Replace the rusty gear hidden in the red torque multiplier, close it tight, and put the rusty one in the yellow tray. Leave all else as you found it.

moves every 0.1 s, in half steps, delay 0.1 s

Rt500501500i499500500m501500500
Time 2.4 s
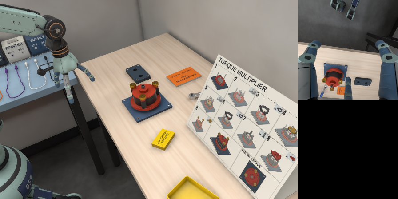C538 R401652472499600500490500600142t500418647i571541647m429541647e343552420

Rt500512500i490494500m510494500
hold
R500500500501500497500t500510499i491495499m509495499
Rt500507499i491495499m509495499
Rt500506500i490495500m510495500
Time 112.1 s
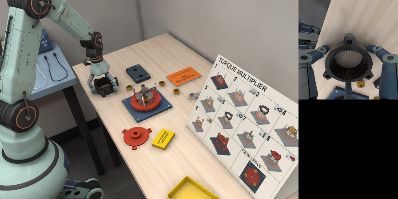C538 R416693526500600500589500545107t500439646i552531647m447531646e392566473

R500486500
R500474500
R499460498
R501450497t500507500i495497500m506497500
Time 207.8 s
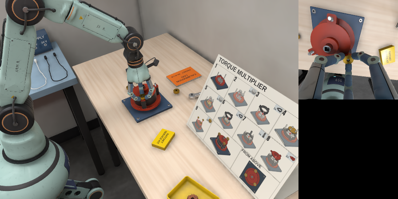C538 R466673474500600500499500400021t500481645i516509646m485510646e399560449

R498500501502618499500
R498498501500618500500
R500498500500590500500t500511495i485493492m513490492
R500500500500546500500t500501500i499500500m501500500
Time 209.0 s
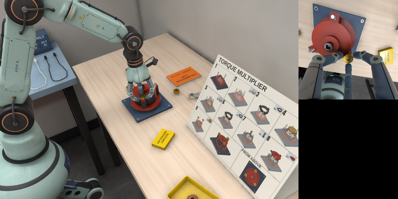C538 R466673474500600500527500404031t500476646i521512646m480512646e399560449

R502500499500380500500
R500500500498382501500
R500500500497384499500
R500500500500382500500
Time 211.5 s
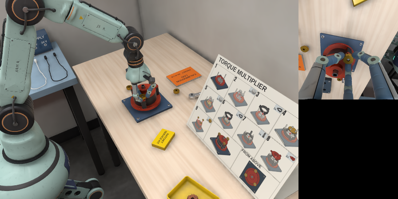C538 R466673474500600500401500487024t500480647i517510648m482510647e399560449

Rt500519491i479488487m522487487
R500500500500508500500t500519491i479488487m522487487
R500500500500546500500
R498500501500588500500
R498500501500610500500t500519490i478488486m522486486
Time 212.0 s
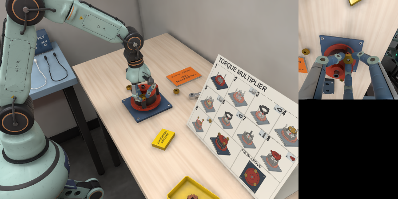C538 R466673474500600500400500501021t500482647i516509647m484510647e400560449

R500500500502612499500t500521489i475486484m525485484
R500500500502612499500t500523487i472485481m527483481
R500500500500612500500t500524487i471484480m528482480
R500500500501612502500
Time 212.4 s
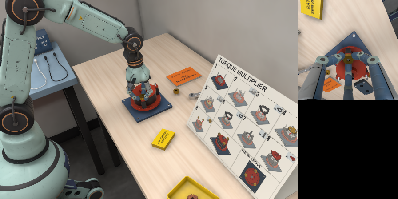C538 R466673474500600500434500575021t500482647i516509647m484510647e399560449

R498498501501614502500
R498498501500612500500
R500500500500612500500
R500500500502612499500
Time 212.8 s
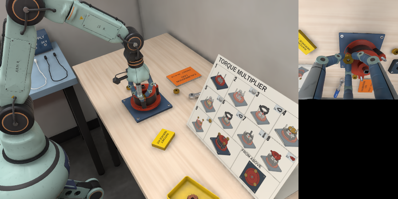C538 R466673474500600500513500599020t500482647i516509647m484509647e400560449

R500498500502612499500
R500498500502612499500
R500500500500612500500
R500498500500612500500
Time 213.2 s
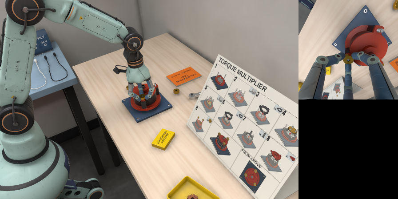C538 R466673474500600500583500556020t500482647i516509647m484509647e399560449

R500498500502612499500
R500500500502612499500
R500498500502614499500
R500498500502612499500
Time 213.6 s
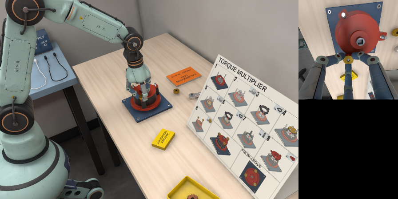C538 R466673474500600500597500475020t500482647i516509647m484509647e400560449

R500500500502604499500
R500498500500564500500i471486480m527481480
R500498500500522500500t500518490i476490486m520483486
R500500500500504500500m519483486
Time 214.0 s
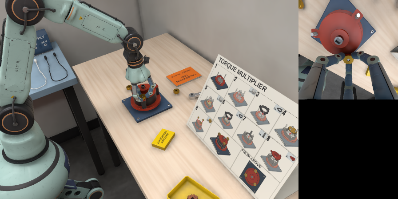C538 R466673474500600500558500419020t500482647i517508647m485510646e399560449

Rt500521489i473489484m522481484
Rt500523487i470488481m524480481
Rt500518491i476490486m521485486
R500498500500492500500t500506497i491496496m507494496
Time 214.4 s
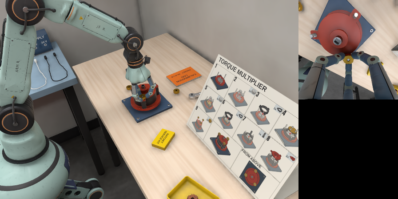C538 R466674474500600500557500418021t500482646i517508647m485510646e399560449

R500498500500486500500t500499500i501500500m499501500
Rt500497500i503501500m497502500
R500498500500498500500t500495500i504502500m496503500
R500488500t500493500i505503500m494503500
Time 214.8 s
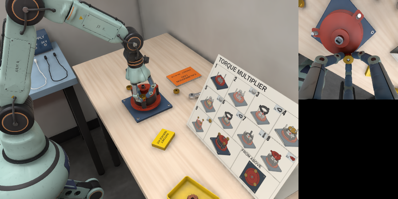C538 R466673474500600500562500422025t500479647i519509647m483511647e399560449

R498476501500498500500i504503500m495502500
R497462507500484500500t500497500
R492454517500466500500i501502500
R482462544500446500500
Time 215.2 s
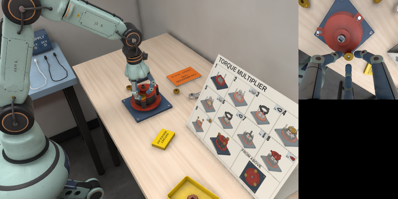C538 R466668475500600500566500425037t500473647i523512647m477514647e397559448

R472476569500428500500
R464492590498414501500
R460506599498408501500
R458520603501404502500
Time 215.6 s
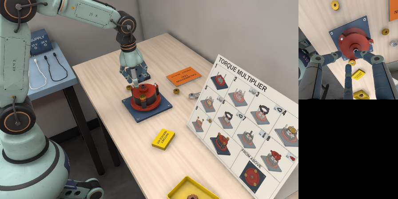C538 R460662489500600500594499467038t500473647i524514647m477514647e393558450

R458530600501404502500
R460542595500404500500
R465554585501408502500
R472568566501412502500
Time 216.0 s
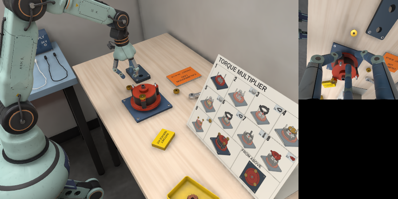C538 R451669510501600499592500539038t500473647i524514647m477514647e396561459

R484570543503426501500
R492556521503446501500
R497534507502468499500
R498518501502486499500
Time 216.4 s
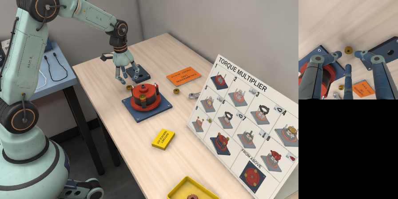C538 R446682521500600500558500582038t500473647i524514647m477514647e401567468

R500506500500496500500
hold
hold
R497510499
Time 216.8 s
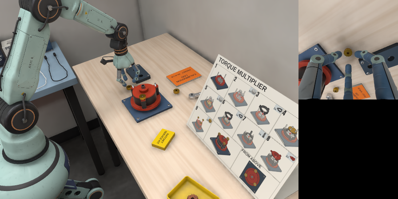C538 R446685521500600500552500585038t500473647i524514647m477514647e402568469

R496520498
R499530498
R500534500
R500528500
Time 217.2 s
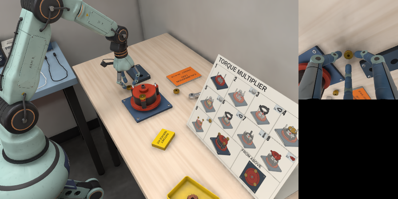C538 R446689521500600500552500585038t500473647i524514647m477514647e403569470

R500518500
R500508500
hold
hold
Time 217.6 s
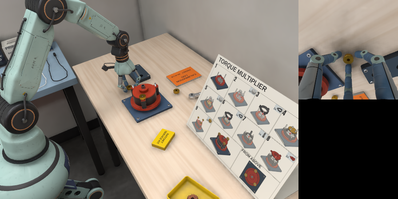C538 R446693521500600500552500585038t500473647i524514647m477514647e404571472

Rt500505500i495497500m504497500
hold
Rt500505500i495497500m505497500
Rt500505500i494497500m505497500
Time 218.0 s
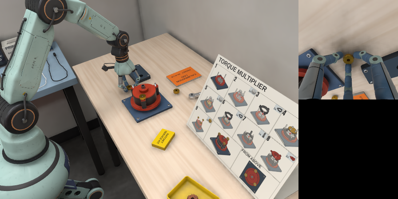C538 R446693521500600500552500585030t500477647i520511647m480512647e404571472

Rt500505500i495497500m505497500
Rt500505500i498499500m501499500
Rt500505497i492495495m507496496
Rt500514493i481489489m519489489
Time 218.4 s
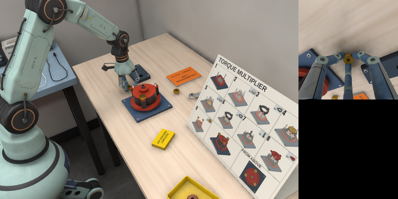C538 R446693521500600500552500585024t500481648i518510648m482510648e404571472

Rt500521488i472484481m528484481
Rt500523487i471483480m529484480
hold
hold
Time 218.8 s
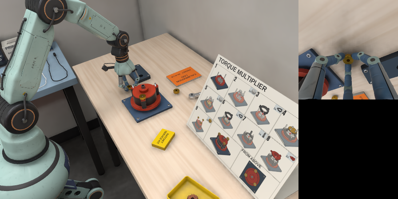C538 R446693521500600500552500585021t500482646i515509646m483509646e404571472

R500484500500496500500
R500466500500484500500
R502440496500448500500
R504422491500410500500
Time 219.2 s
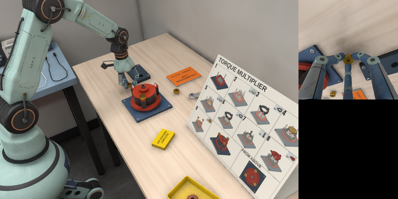C538 R446688521500600500543500591021t500482646i515510646m483509646e403569471

R506416480500392500500
R512420467497386499500
R520438448497386499500
R526456431498384501500
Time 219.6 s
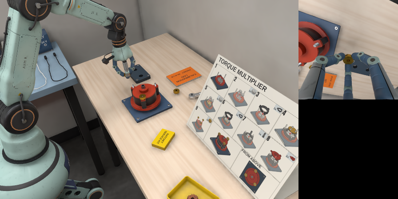C538 R448670515500600500464500593021t500482646i515510646m483509646e397563462

R527476421498386501500
R528490422497392499500
R521506445499418498500
R512514469499446498500t500521488i473482480m530485480
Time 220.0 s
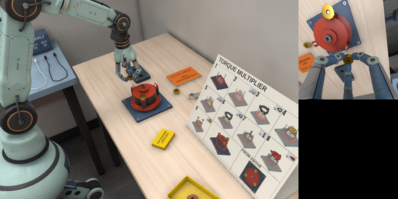C538 R454666499500600501407500538021t500482646i515510646m483509646e394559454

R505512485497472499500
hold
hold
hold
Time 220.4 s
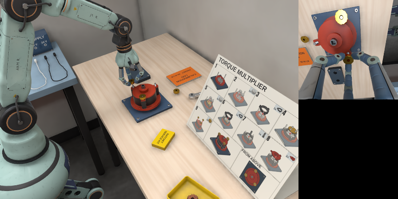C538 R455668496500600500402500520021t500482646i516509646m484510646e395559453

R501504502
R501508502
R500510500
R500510500
R502508499
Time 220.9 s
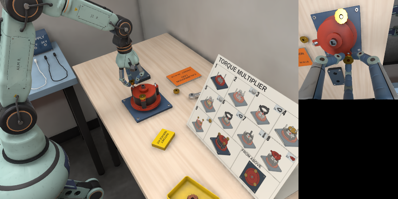C538 R455670496500600500402500520021t500482646i516509646m484510646e395559454

R500506500
R500504500i471484480m528484480
hold
hold
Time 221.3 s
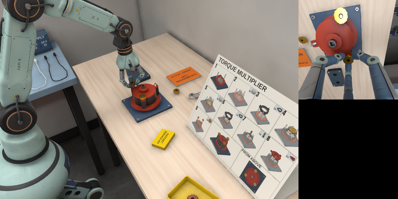C538 R455671496500600500402500520021t500482646i516509646m484510646e396560454

hold
R500502500
R500504500
R500506500
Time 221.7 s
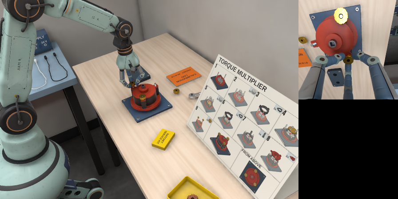C538 R455671496500600500402500520021t500482646i516510646m484509646e396560454

R500506500500508500500
R500504500502548499500
R500500500502592499500
R498500501501612502500
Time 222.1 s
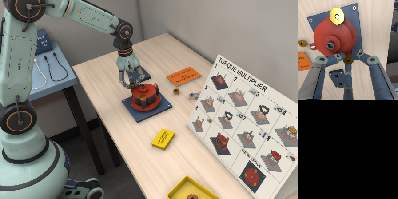C538 R455672496500600500406500535021t500482646i516509646m484510646e396560454

R498500501501614502500
R498500501500616500500
R498500501500614500500
R498500501500616500500
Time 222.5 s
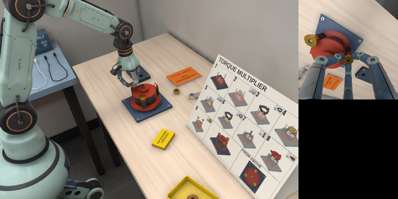C538 R455672496500600500465500594021t500482646i516509646m484509646e396560454

R498500501502616499500
R498500501502616499500
R498500501501614502500
R498500501501616502500
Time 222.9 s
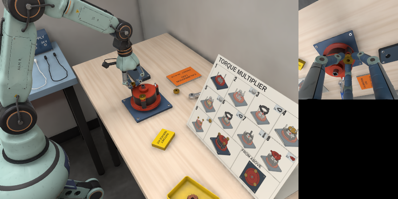C538 R455672496501600500549500587021t500482646i516509646m484509646e396560454

R498500501502616499500
R498500501502616499500
R499500503501618502500
R499500503501616502500
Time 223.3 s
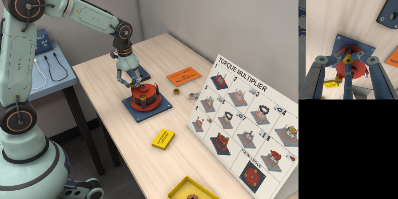C538 R455672496501600500598499519021t500482646i515509646m484509646e396560454

R499500503502614499500
R499500503502616499500
R501500502501616502500
R501500502501614502500
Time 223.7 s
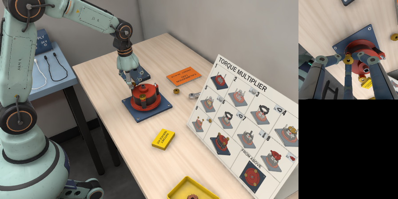C538 R455672496500600500577500436021t500482645i516510646m484510646e396560454

R501500502502616499500
R500500500502618499500
R500500500500614500500
R501500502500614500500
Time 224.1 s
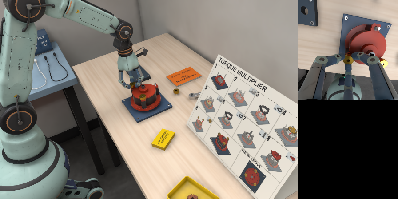C538 R455673496500600500501500400021t500482645i516509646m484510646e397560455

R500500500502606499500t500516492i478487486m523488486
R500500500502568499500t500505498i492495497m508496497
R500500500500516500500t500499500i501500500m499500500
R498498501500454500500t500497500i502502500m497501500
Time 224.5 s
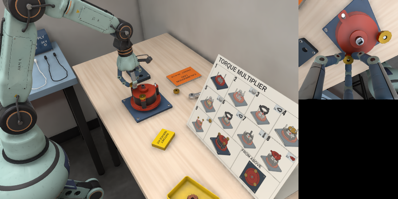C538 R455673496500600500435500424022t500481646i517509647m484510646e396560454

R497494499500406500500t500496500i503502500m496502500
R497494499500386500500
R500496500500382500500
R500500500499380498500
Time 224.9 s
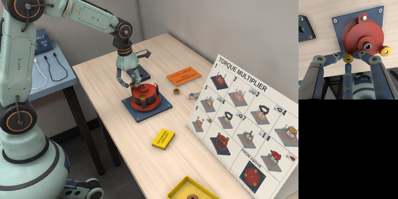C538 R455672496500600500486500401030t500477646i520511647m480512646e396560454

R500500500499382498500
R500500500498382501500i502501500
R500500500498382501500t500499500i502501499m499501500
R500500500500382500500
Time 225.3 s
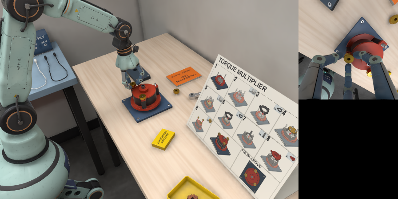C538 R455671496500600500569500427031t500477646i521512647m479512647e396560454

R500500500500380500500
R500500500499380498500t500499500
R500500500497384499500
R500500500498382501500
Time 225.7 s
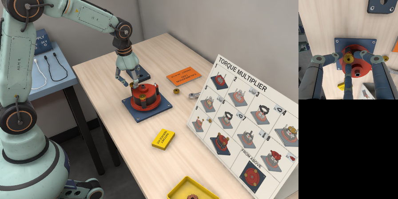C538 R455671496500600501600500509034t500476646i522512646m478513647e396560454

R500500500500382500500
R500500500500382500500
R500500500497382499500
R500500500497384499500
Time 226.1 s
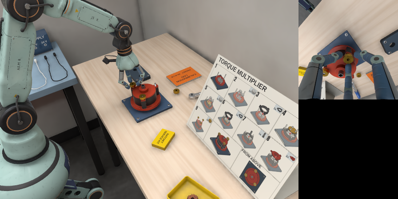C538 R455671496500600501555499584034t500475646i522512646m478513647e396560454

R500500500500382500500
R500500500500382500500
R500500500500380500500
R500500500497382499500
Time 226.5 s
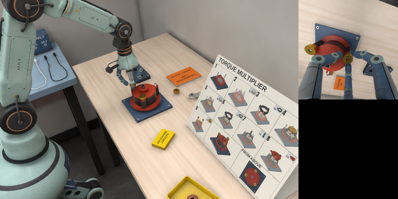C538 R455671496500600501469499595034t500475646i522512646m478513647e396560454

R500500500497382499500
R500502500500380500500
R502502499500382500500
R502502499499382498500
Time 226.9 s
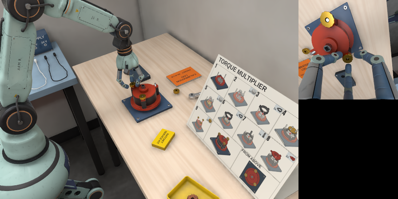C538 R455672496500600500406500535034t500475646i522512646m478513647e396560454

R500502500499390498500t500504500i496498500m504497500
R500502500500430500500
Rt500504500m504497500
Rt500504500i496498500m505497500
